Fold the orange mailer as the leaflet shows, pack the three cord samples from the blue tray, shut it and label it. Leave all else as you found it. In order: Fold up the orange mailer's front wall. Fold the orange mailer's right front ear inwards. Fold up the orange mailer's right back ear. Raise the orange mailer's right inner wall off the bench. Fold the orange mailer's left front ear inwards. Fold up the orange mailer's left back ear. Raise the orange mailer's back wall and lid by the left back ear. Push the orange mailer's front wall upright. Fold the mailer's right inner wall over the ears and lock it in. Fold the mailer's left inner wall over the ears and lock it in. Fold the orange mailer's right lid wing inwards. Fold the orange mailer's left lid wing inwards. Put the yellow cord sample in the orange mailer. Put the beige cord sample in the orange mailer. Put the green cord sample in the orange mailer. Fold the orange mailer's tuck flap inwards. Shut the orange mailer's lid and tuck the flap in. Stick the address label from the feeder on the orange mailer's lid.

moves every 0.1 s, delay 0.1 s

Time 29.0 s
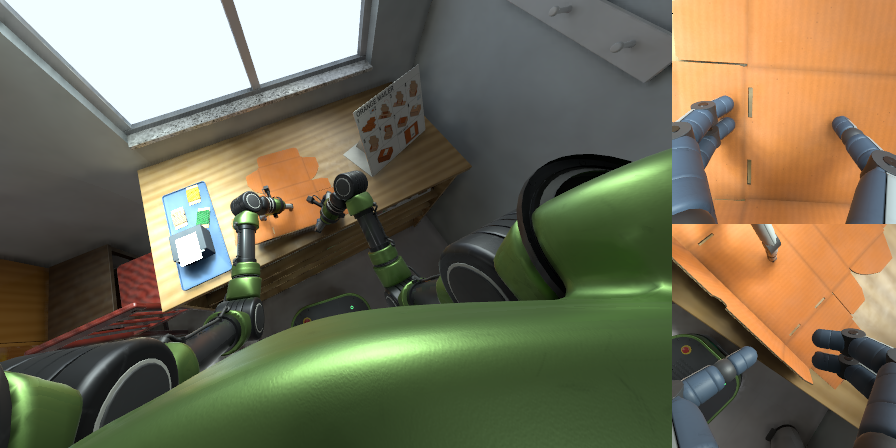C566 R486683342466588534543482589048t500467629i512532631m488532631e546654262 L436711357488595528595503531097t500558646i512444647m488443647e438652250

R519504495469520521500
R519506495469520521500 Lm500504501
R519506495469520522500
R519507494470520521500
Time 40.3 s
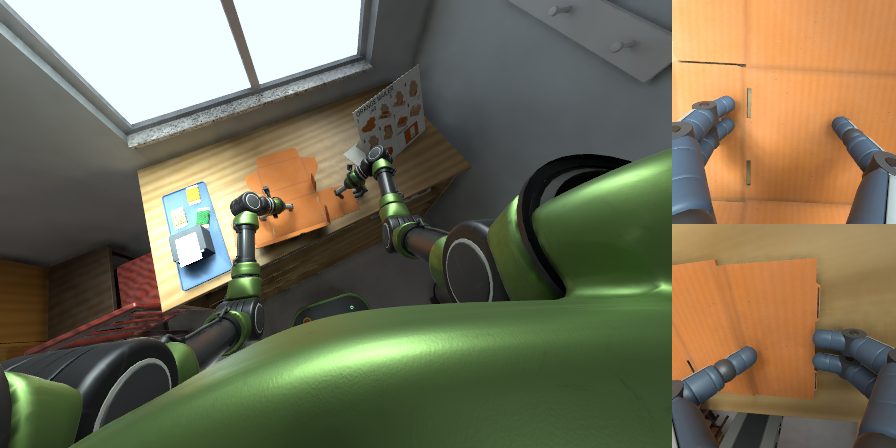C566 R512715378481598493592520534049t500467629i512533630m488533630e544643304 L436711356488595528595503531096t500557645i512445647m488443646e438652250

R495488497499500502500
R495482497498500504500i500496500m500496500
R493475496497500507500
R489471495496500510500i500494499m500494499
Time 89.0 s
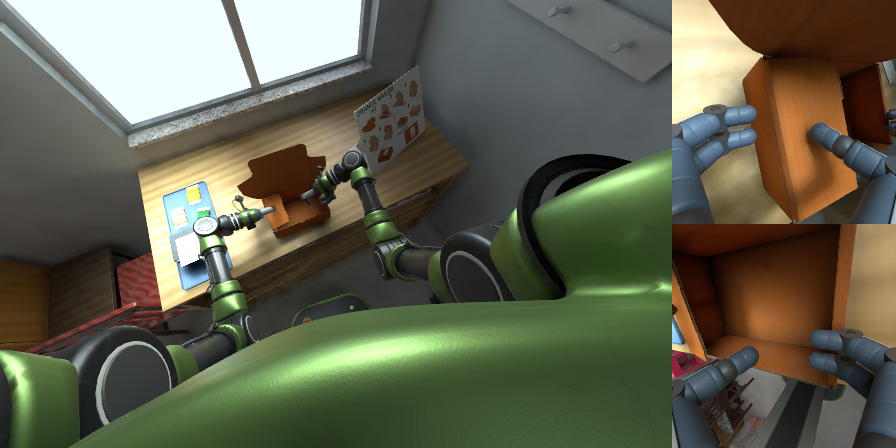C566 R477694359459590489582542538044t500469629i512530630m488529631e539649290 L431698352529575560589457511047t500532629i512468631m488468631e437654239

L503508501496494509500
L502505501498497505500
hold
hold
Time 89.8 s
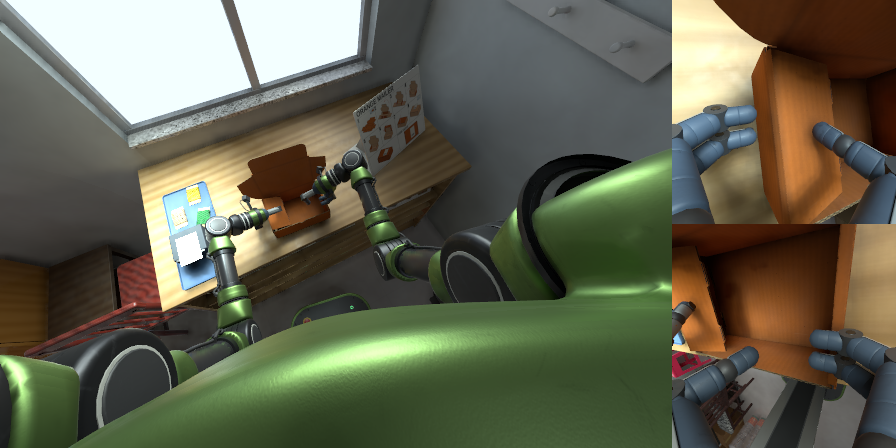C566 R477694359459590488582542538044t500469629i512530630m488529631e539649290 L432701352514580558593469520046t500534631i512471631m488471631e439654235

L501512507502490516500t500498499i500501499m500502499
L498511506504491515500t500496499m500498499
L497512506504493514500t500494498i500499499m500498499
L496511505504493512500t500496499i500500499
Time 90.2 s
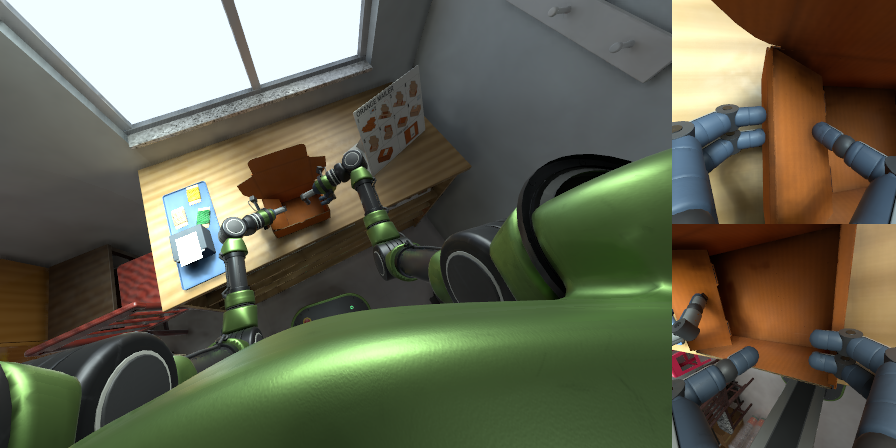C566 R477694359459590489582542538044t500469629i512530630m488529631e539649290 L432704354493579561594486530040t500533630i512476630m488476630e441654232

L496509505503494510500t500496499i500503500m500502500
L495508505503495508500
L494509506502497506500t500499500
L493511508501497504500t500498500
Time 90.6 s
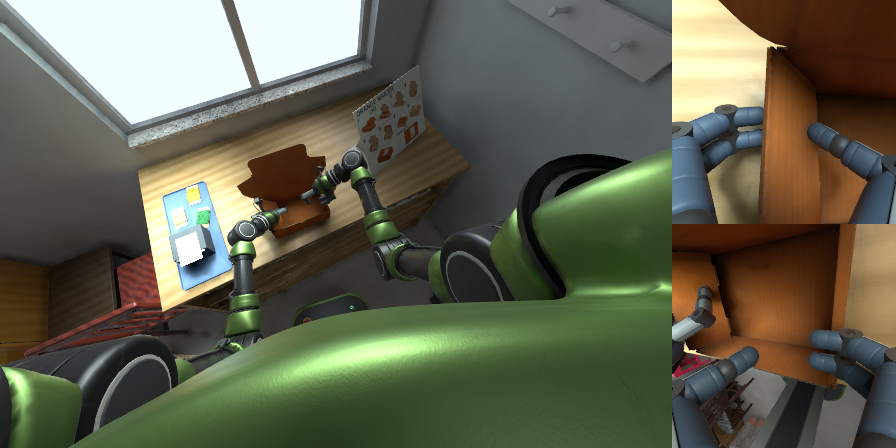C566 R477694359459590489582542538044t500469629i512530630m488529631e539649290 L430707355480575563593495536035t500529629i512477630m488477630e441654230

L493513510m500501500
L495514508t500497499i500501499m500502499
L497515505500499501500t500497499i500502499
L499517502t500495499i500503499m500503499
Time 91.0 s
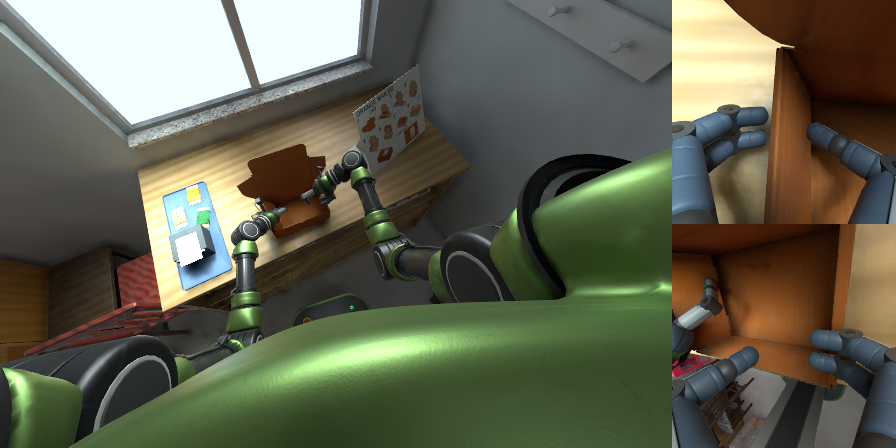C566 R477694359459590489582542538044t500469629i512530630m488529631e538649290 L428710358477574563593497538032t500528628i512479630m488478630e440654233

Rm500516504 L499521501i500503500m500503500
L498521501t500496499i500503500m500503500
L498520501t500496499i500503500m500503500
Li500503499
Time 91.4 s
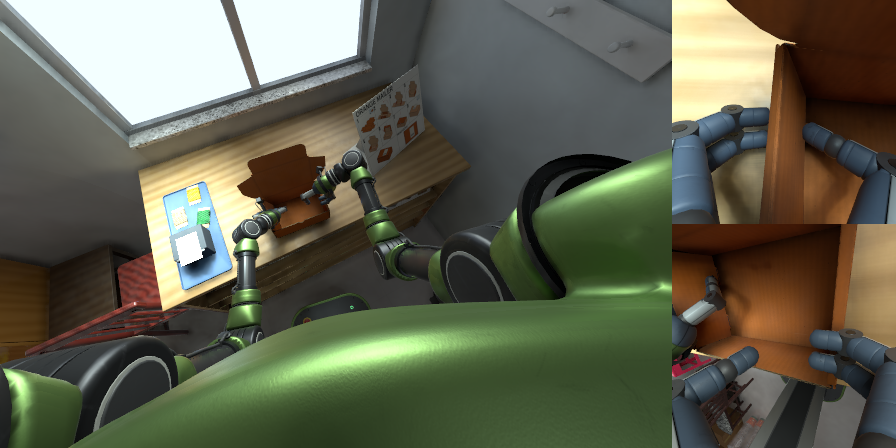C566 R476694360458590489582543539044t500469629i512530630m488529631e538649291 L427712358475576560592499540025t500524627i512481629m488481629e439654236

Lt500497500m500503500
Lt500497500i500504500
Li500504500m500503500
Lt500497499m500504499
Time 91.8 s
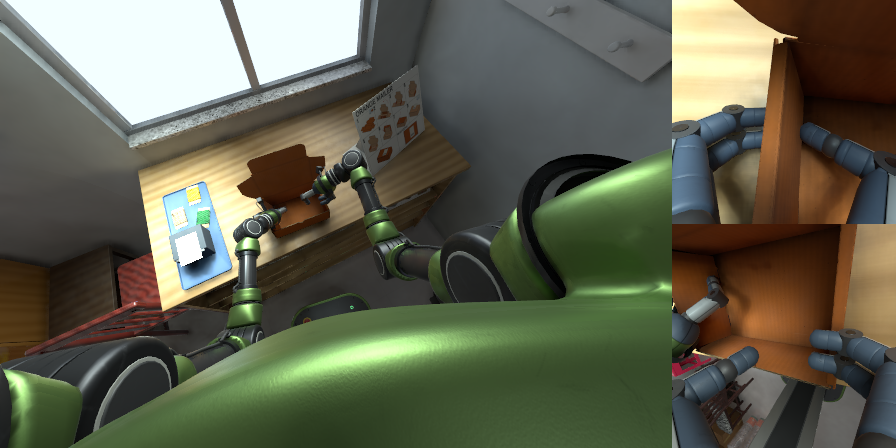C566 R476694360458590489582543539044t500469629i512530630m488529631e538649291 L427712358474577559591500541023t500522627i512482629m488482629e439654236

Li500504499
L499513501504502500500t500498500i500503500m500502500
L499508502502498503500t500501500i500501500m500501500
Rm500517504 L500504502501496506500t500502500i500499500m500498500
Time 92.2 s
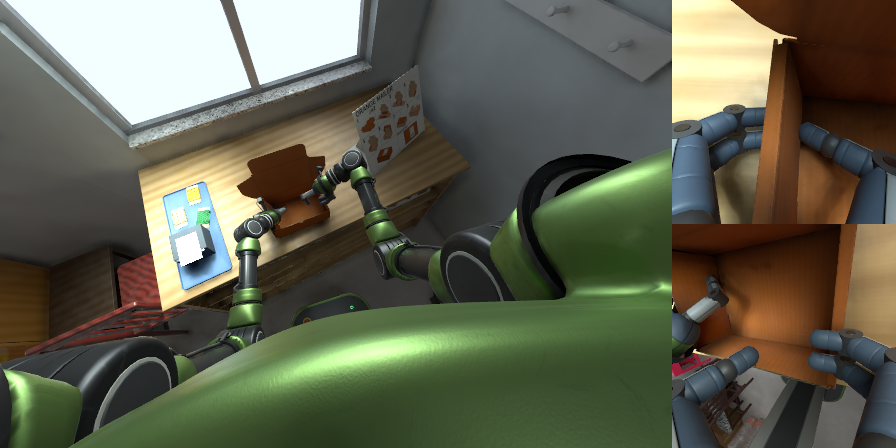C566 R476694360458590489582543539044t500469629i512530630m488529631e538649291 L427712358472576558591502542021t500520628i512483630m488483630e440654235

Rm500517505 L500502503t500504500i500497500m500497500
Lt500504500i500495500m500495500
hold
Rm500517505 Li500498500m500498500
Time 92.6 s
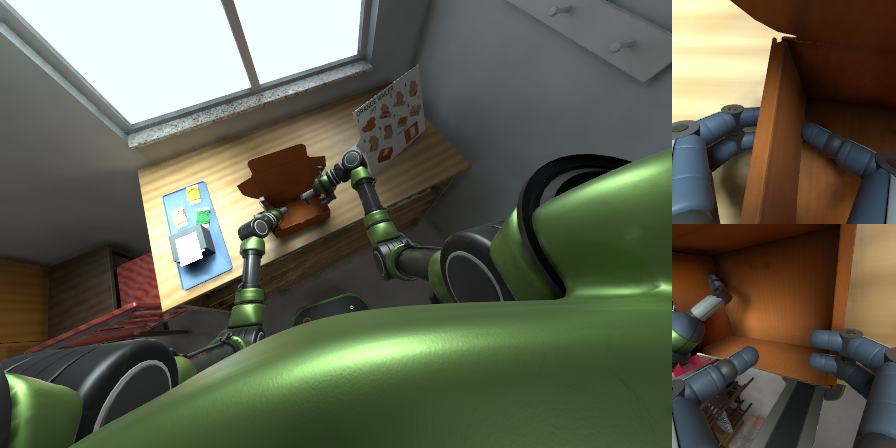C566 R477694359459590488582542538044t500469629i512530630m488529631e539649290 L428713358466575556589506545027t500524628i512480630m488480630e441654234

Lt500501500
hold
L500502500501501499500t500502502i500504501m500504501
L499504500502504496500t500502502
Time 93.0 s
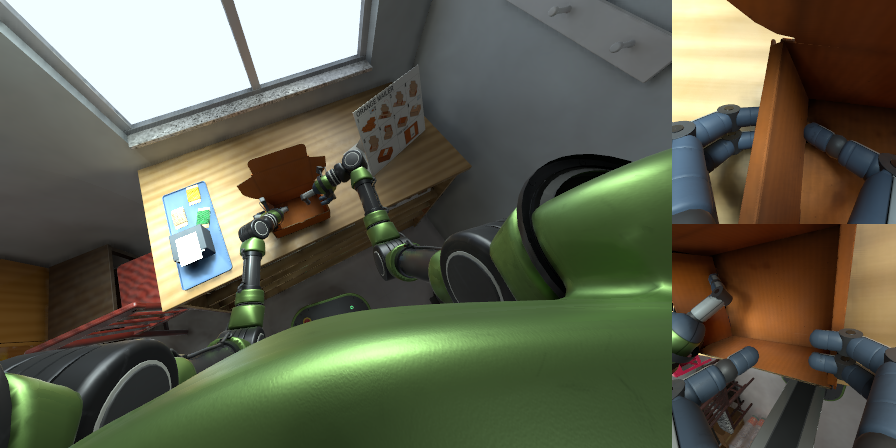C566 R477694359459590488582542538044t500469629i512530630m488529630e539649290 L428713358466574558589506544031t500526628i512478630m488478630e441654234

L498505499503506494500i500505501m500504501
L497503499504506494500i500501500m500505500
L497501499504506494500t500496498i500503498m500503498
L496500498504509493500t500489495i500509495m500508496
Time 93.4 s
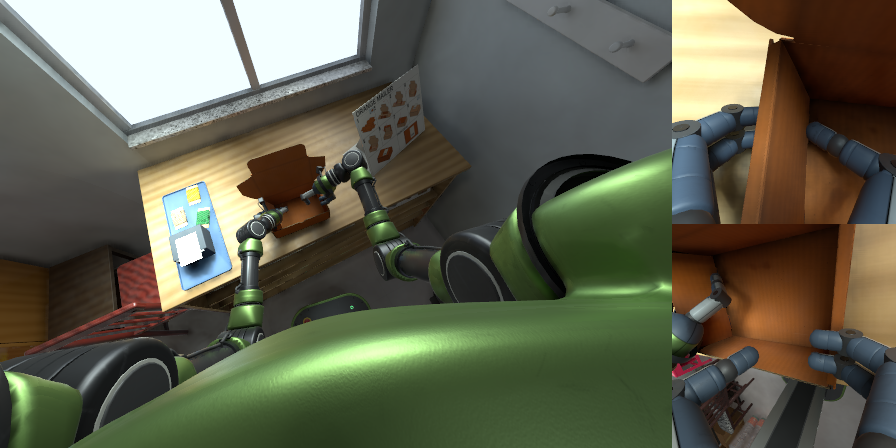C566 R476694359458590488582543538043t500469629i512530630m488528630e538649290 L428713358471575560591501542031t500528629i512480632m488480631e440654234

Rm500519505 L495499498505511490500t500483491i500514493m500513493
Rm500520506 L495499498505513489500i500515493m500514493
Ri500501501m500522506 L497499497506513489500t500490495i500516492m500516492
Rm500524506 Li500516492m500516492
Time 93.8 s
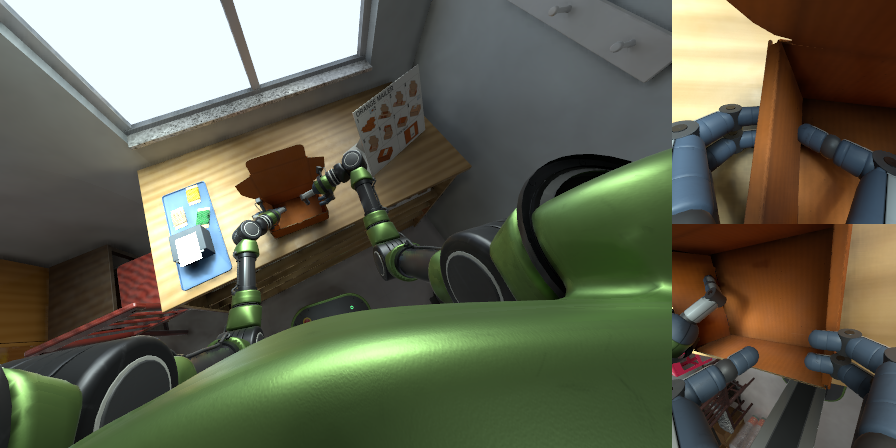C566 R476695359458590488582543538041t500469629i512529630m488525630e538649289 L427712358478575563592495538021t500517624i512479632m488478632e440654234

Rm500525506 L499501496504510494500i500516492m500516492
Rm500526506 L499502497502506498500
Rm500527505 L499502497501502502500
Ri500502501m500528505 L499503497500499505500
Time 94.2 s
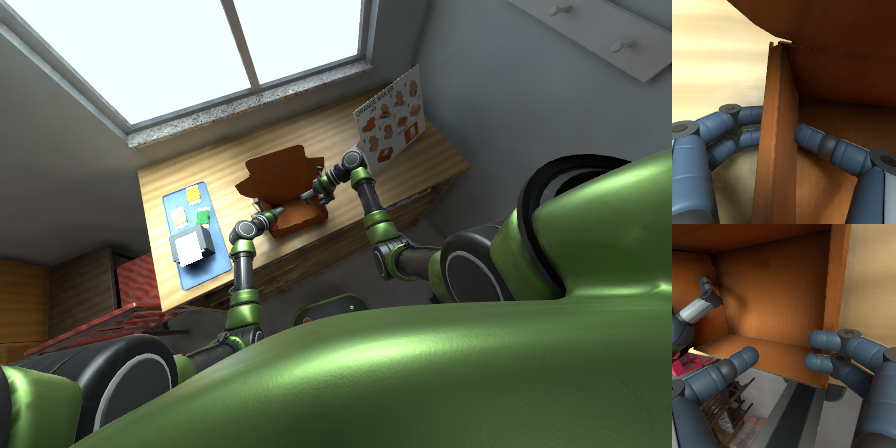C566 R476695359458590488582543538041t500469629i512529630m488525630e538649289 L427712358479576562592494538020t500516624i512479632m488479632e440654234

Ri500502502m500528505 L500504497500498506500t500494498i500517492m500517492
Rm500528505 L501505498500498505500t500493497i500516492
Rm500528505 L503506498501499504500t500493498i500514493m500514493
Rm500529505 L504507499501500503500t500494498i500514493m500514493
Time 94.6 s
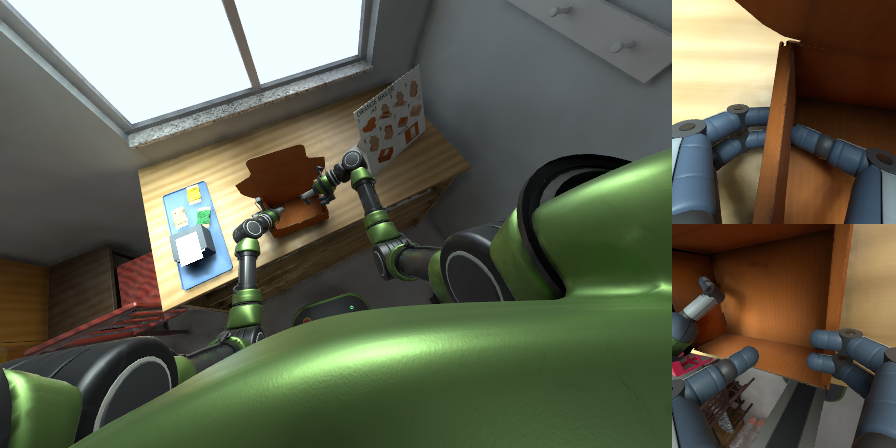C566 R477694359458590488582543538043t500469629i512530631m488527630e539649290 L426712358470575558590503543009t500511623i512486631m488485631e441654234

L504509499501500502500t500495499i500514493m500514493
Li500514493m500514493
Ri500500501m500529504 Li500514493m500514493
L506508499502502500500
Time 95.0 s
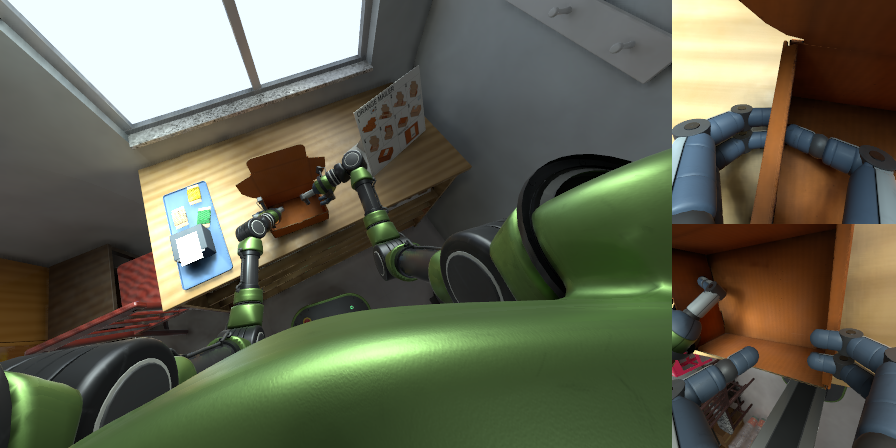C566 R477694359458590489582543538044t500469629i512531631m488528631e539649290 L426713358466575557589506545004t500508622i512488630m488487630e441654235

hold
Rm500530504
hold
L506509499t500499500i500512494m500512494
L506511499502501501500t500500501i500511495m500511495
Ri500499500m500530504 L506513499501500501500t500501501i500510495m500510495
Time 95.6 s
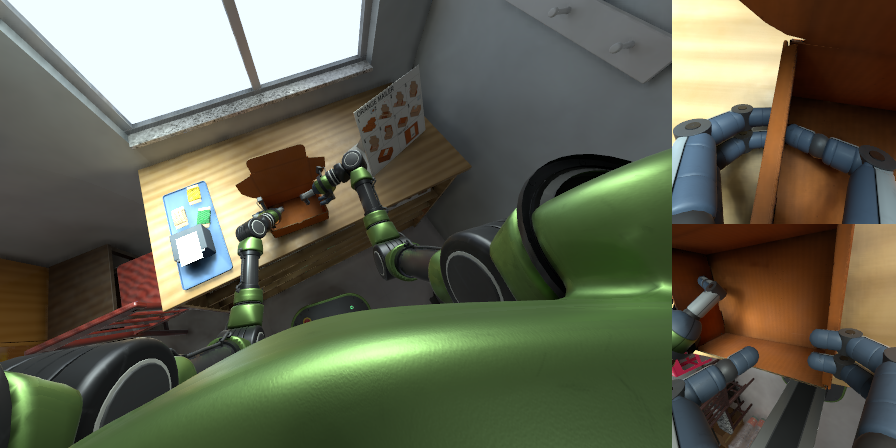C566 R477694359458590489582543538044t500469629i512530631m488528631e539649290 L426712358466575557589506545004t500508623i512488631m488487630e441654235

L507515499501500502500t500501501
Li500509496m500509496
L507514499t500501501
Ri500500499m500531503 Lt500501501
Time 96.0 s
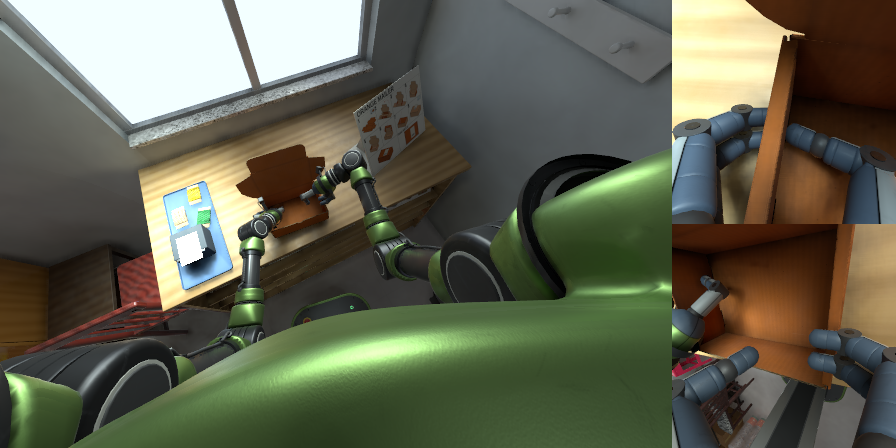C566 R477694359458590489582543539043t500469629i512530631m488529631e539649291 L426713358464575556588508547005t500510624i512488630m488487630e441654236

Li500509496
Lt500501501
Lm500508497
hold
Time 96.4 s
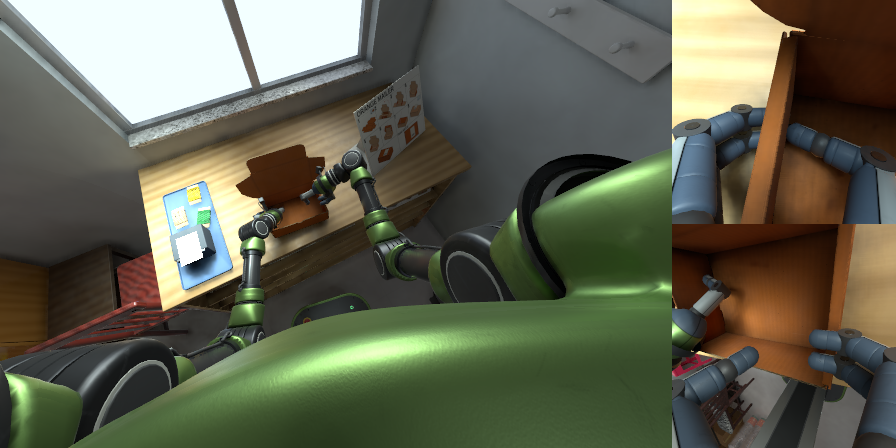C566 R476694359458590488582543539044t500469629i512530630m488529631e539649291 L426714358463575555588508547006t500511625i512488631m488487630e441654236

L506510500
L506508500i500506498m500506498
Rm500530504 L508503501502503498500i500502500m500502500
L510497502503504498500t500501500i500499500m500499500
Lt500503500i500499500m500498500
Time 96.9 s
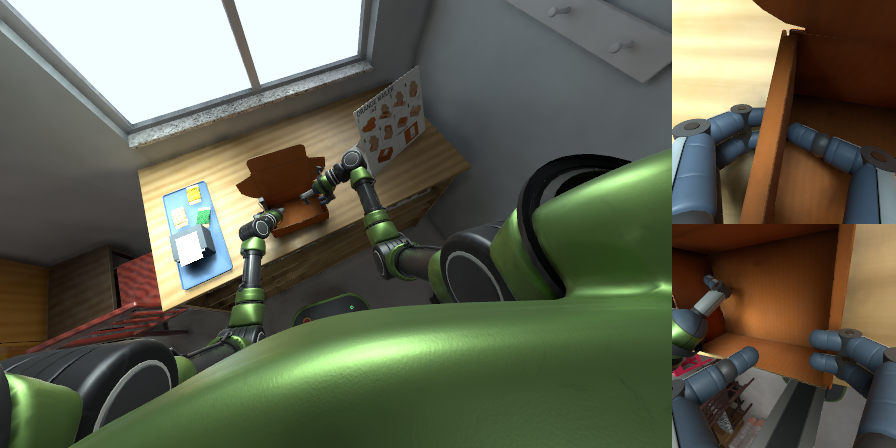C566 R476694359458590488582543538044t500469629i512530630m488530631e539649291 L426714358463575555588508547007t500511625i512487631m488486631e441654235

Rm500528504 L507497501t500502500i500500499
L505498501502501499500
Li500503498m500503498
Rm500527504 Li500504498m500504498
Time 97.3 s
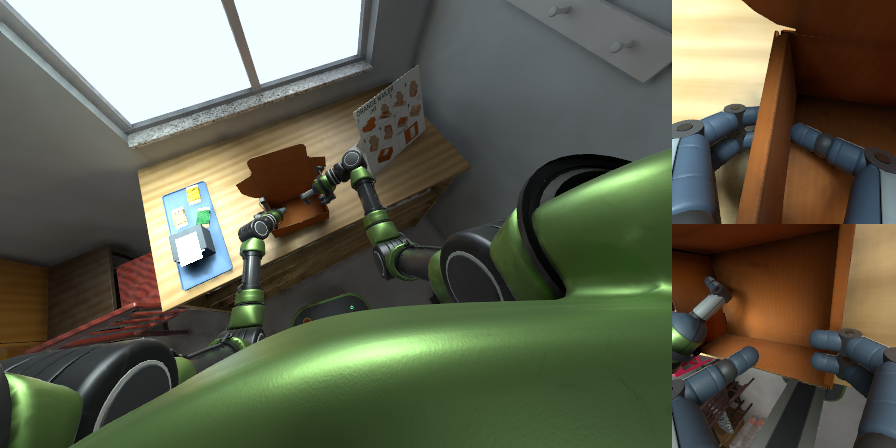C566 R477694359458590488582543538045t500469629i512530630m488531630e539649290 L428713358466574558589506545015t500514625i512482632m488481632e441654234

Lt500502502m500504498
Rm500526504 L502503500501503498500t500499501i500508496m500507496
Rm500525505 L501505500503506495500t500493497i500512493m500512494
L500504500503507494500t500488493i500515492m500515492
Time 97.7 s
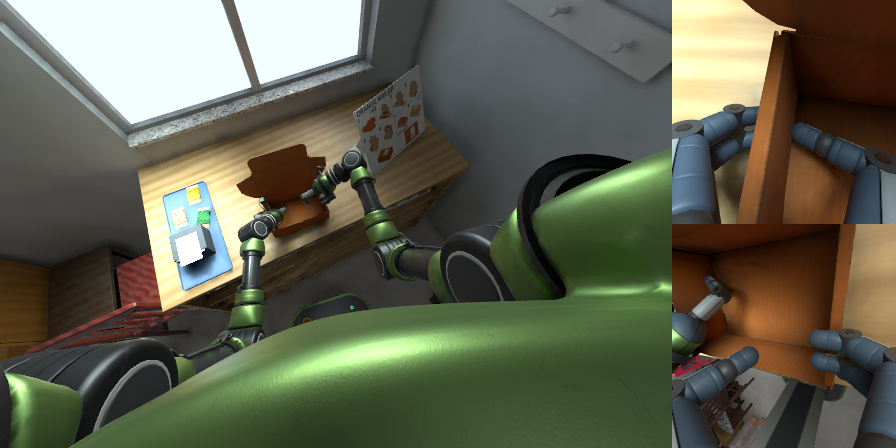C566 R477694359458590488582543538045t500469629i512530630m488531630e539649290 L428713358468575558590504543016t500514627i512482632m488481632e441654234

Rm500525505 L500500500503506495500
R502512499m500525505 L499498499504508493500t500493496i500515492
L499496499505511490500t500497498i500516491m500515492
L499496498506513488500t500498499m500516492
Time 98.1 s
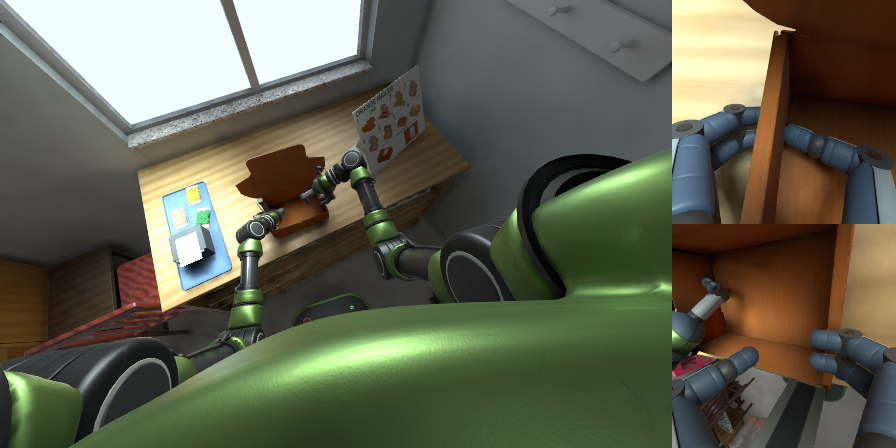C566 R476694359458590488582543538044t500469629i512530630m488529630e538649290 L427713358470575560591502542008t500507623i512482632m488481631e440654234

L498496497506515487500t500497498i500515492m500515492
hold
L499497495505513490500i500517491m500518491
Ri500501501 L499498495503510494500
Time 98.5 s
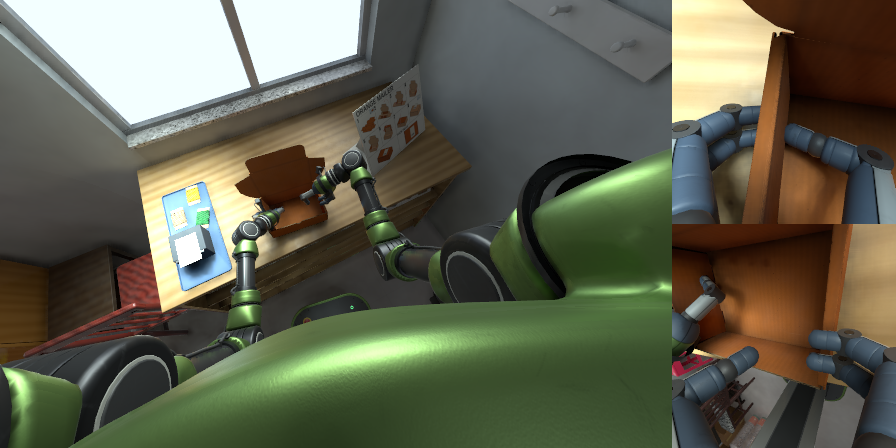C566 R476694358458590488582543538042t500469629i512529630m488527630e538649289 L427712358478574563592495538013t500508624i512478633m488477633e440654233

L499499496501506498500i500519490
Ri500502501m500529505 L499501496499503501500
Ri500502501m500530505 L499502496498500503500t500496497
L500502497499500503500i500517491m500517491
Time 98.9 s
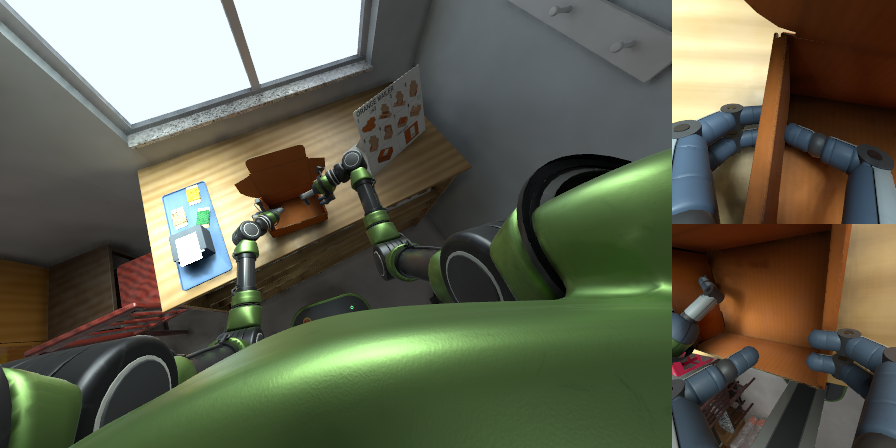C566 R476694359458590488582543538043t500469629i512529630m488527630e539649289 L427712358473575561591499541010t500507624i512481633m488480633e441654233

L502502498500500503500i500514492
Rm500529505 L503503498500501502500m500513493
Ri500501501m500529505 L504505499500501501500t500494497i500515492m500515492
L504505499501501500500t500494498m500514493
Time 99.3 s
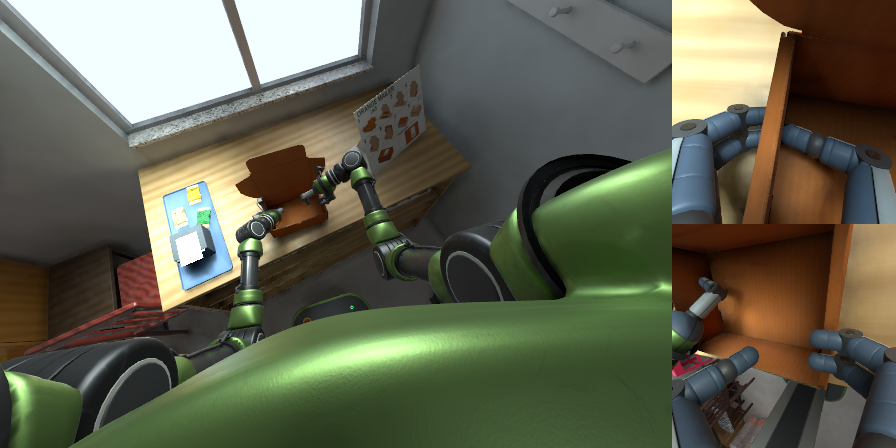C566 R477694359458590488582543538044t500469629i512530631m488529630e539649290 L426713357467575558589505544004t500506623i512485632m488484632e441654234

L504505499501501500500i500514493m500514493
hold
hold
L505504499
hold
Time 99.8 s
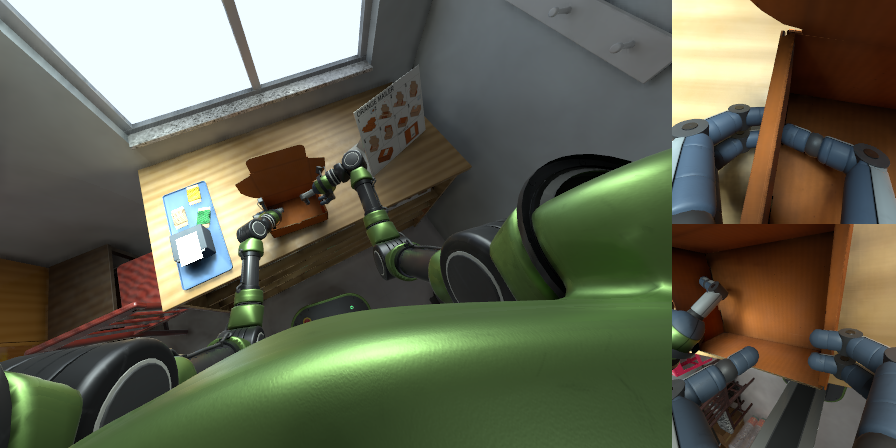C566 R477694359458590488582543538044t500469629i512530631m488529630e539649290 L426713358466574558589506545003t500505623i512485632m488484632e441654234

Rm500529505
L505505499
L505506499501501500500t500498499i500512494m500512494
L505508499500500501500t500499500i500511494m500511494
L505510499500499501500i500510495m500511495
L505511499500499501500t500500501m500510495
L505511499
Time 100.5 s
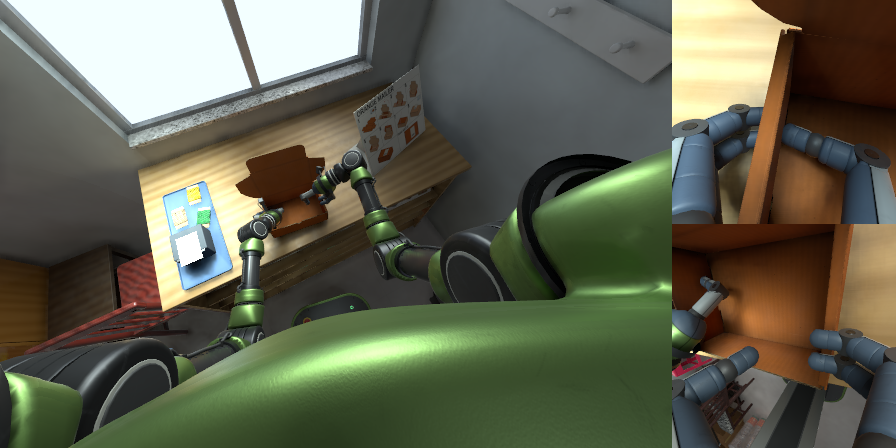C566 R477694359458590488582543538044t500469629i512530631m488529630e539649290 L426714358465574557589507546003t500505623i512485632m488485631e441654235

Ri500500501 L505511499500500501500t500500501
Ri500499500 Lt500500501
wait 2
Li500507497m500507497
Li500502500m500502500
Lt500501500i500499500m500499500
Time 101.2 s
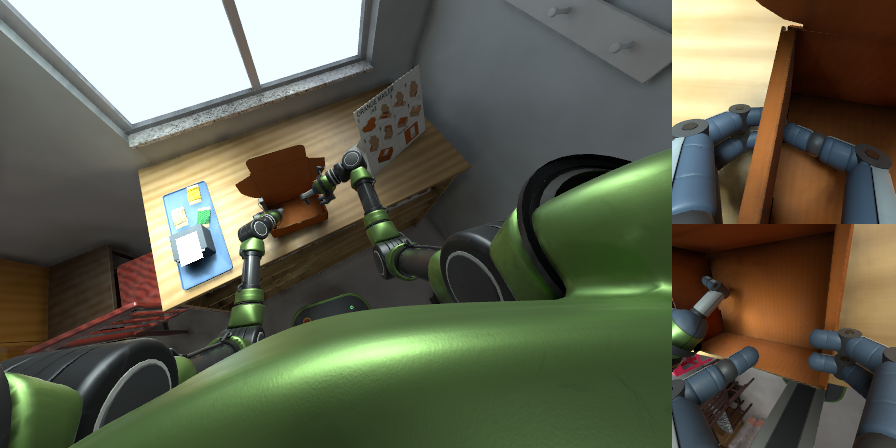C566 R477694359458590488582543539043t500469629i512530631m488529630e539649291 L426714358464574557589508546004t500507624i512486631m488485631e441654235

Lt500502500i500498500m500498500
Ri500501500 Lt500504500i500497500m500497500
Lt500506500i500496499m500496500
Lt500516503i500488499m500487500
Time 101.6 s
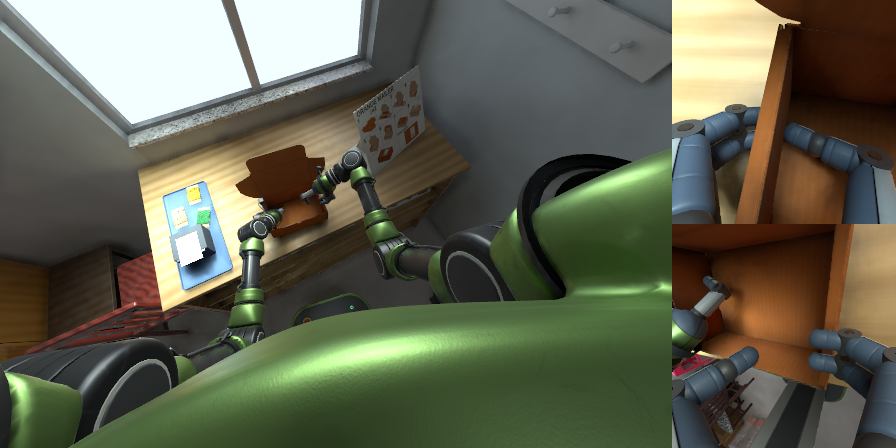C566 R476694359458590488582543539043t500469629i512530631m488529630e539649291 L426714358466575557589507545009t500509625i512483632m488483630e441654235

Lt500521504i500486499m500483500
Lt500525503i500490499m500481500
Lt500516502i500496500m500485500
Lt500505501m500490500
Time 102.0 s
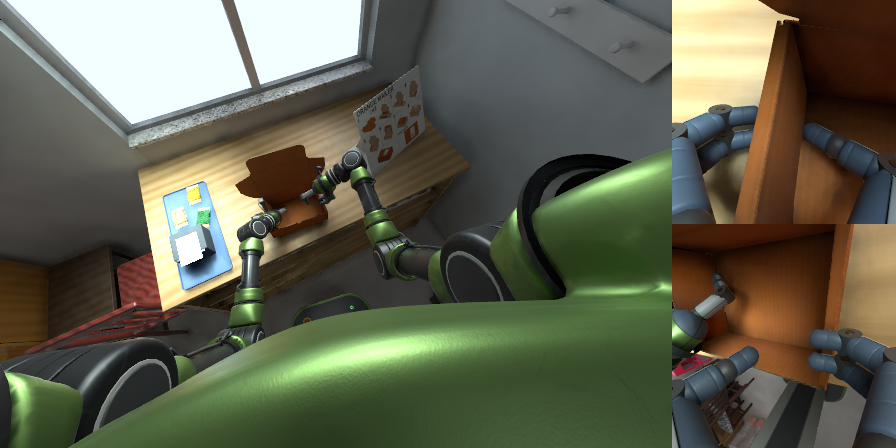C566 R476694359458590488582543539044t500469629i512530631m488529630e539649291 L426715358467576556589507544042t500529628i512471631m488469630e441654235

Lt500500502m500501501
Lt500499502m500507501
L503508500t500499502m500509501
L503506500502499502500t500499502m500507500
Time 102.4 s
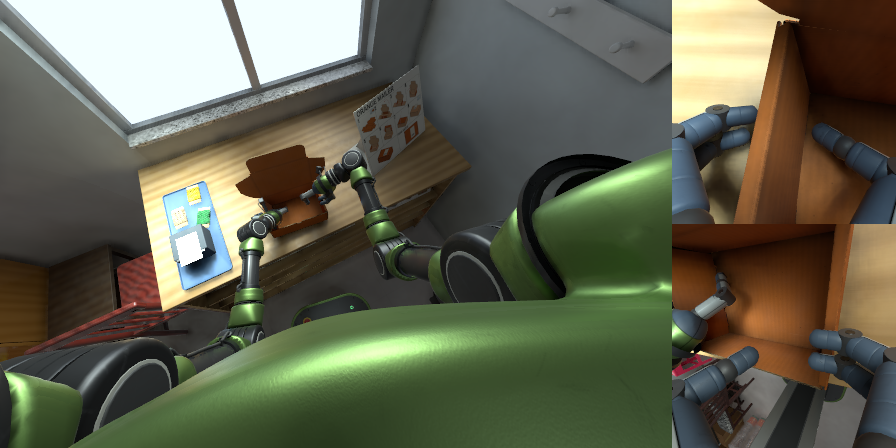C566 R476694359458590488582543539044t500469629i512530631m488529630e539649291 L427714358467575557589506544048t500533629i512470631m488465630e441654235

Ri500500499 L503499500503502499500t500498502m500506500
L503491499504505496500
L505481495505506494500m500503500
L506476492505506494500t500500499m500499500
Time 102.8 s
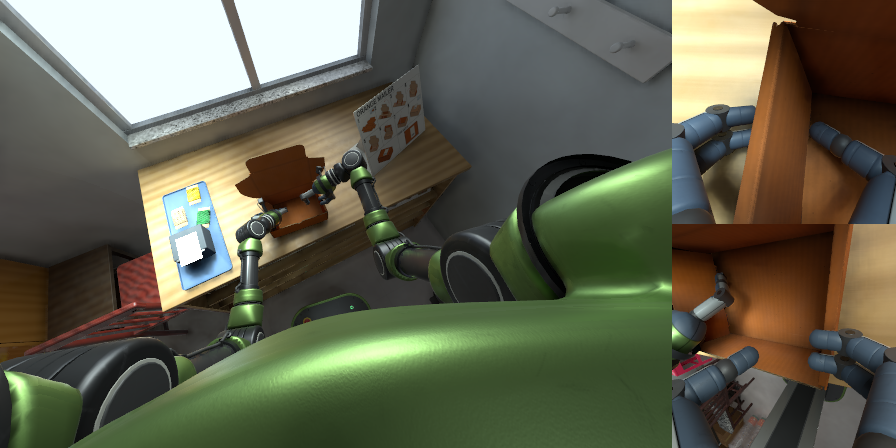C566 R476694359458590488582543538044t500469629i512530630m488529630e539649290 L427714357470576558591503542044t500531631i512470631m488471631e441654234

Ri500500501 L504481492t500499499
Lt500499498
hold
Lt500499499
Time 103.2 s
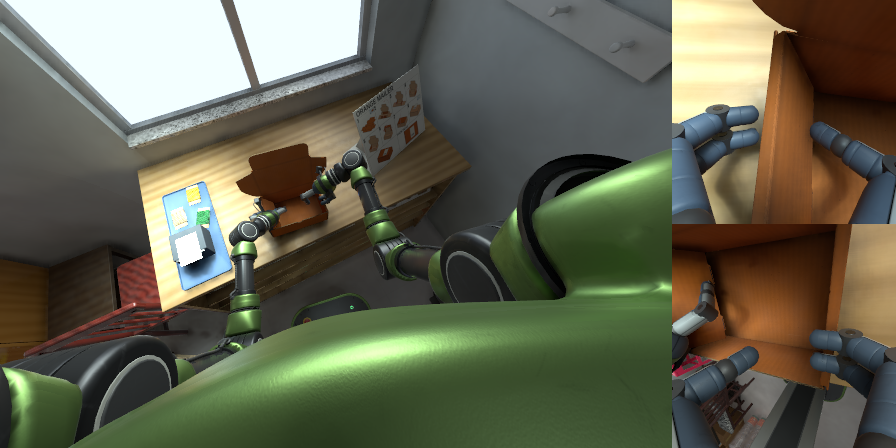C566 R476694359458590488582543538045t500469629i512530631m488531630e539649290 L428707355477575563593497537044t500532630i512470631m488470631e441654230

Rm500526505
Rm500525505 Li500501500m500501500
R500512498 L499500502501501500500t500499500i500509500m500509500
R498512498 L497501504501503500500t500501500i500512500m500512500
R497512498m500524506 L495503505500504500500t500499500i500508500m500508500
